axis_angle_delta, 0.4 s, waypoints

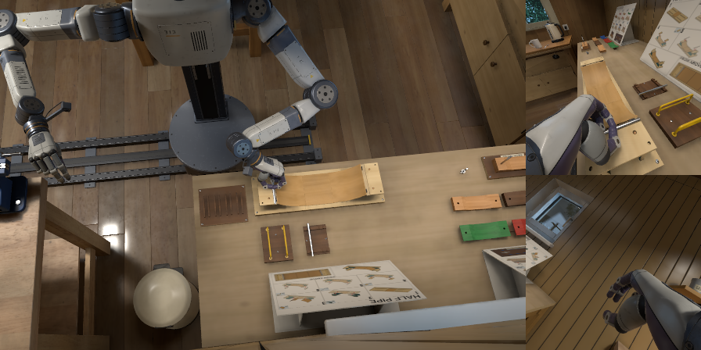R 536 -382 332, 73 29 -61, 57 22 79, 22, tips 15 28 124, 24 65 125, 6 65 125, -10 40 66, -22 39 59. L 558 230 77, 46 0 -89, -1 -100 0, 0, tips 18 -41 104, 20 -50 106, 7 -44 64, -10 -42 58, -22 -41 52. Base. Camera 1039 123 1528, -35 5 -94, 11 99 1

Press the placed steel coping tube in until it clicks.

right position: 0.2 0.1 0.0; rotation: -0.41 0.91 0.00 0.1; gripper: 2.2; thumb: 0.0 0.0 0.0; ring: 0.0 0.0 0.0; little: 0.0 0.0 0.0
left position: 0.1 0.2 0.0; rotation: 0.07 1.00 -0.06 0.6; thumb: 0.3 -1.9 -1.2; index: 0.4 1.8 -1.3; middle: 0.0 0.0 -0.1; ring: -0.1 -0.1 -0.2; little: 0.0 0.0 -0.1
base: 0.0 0.0 0.0
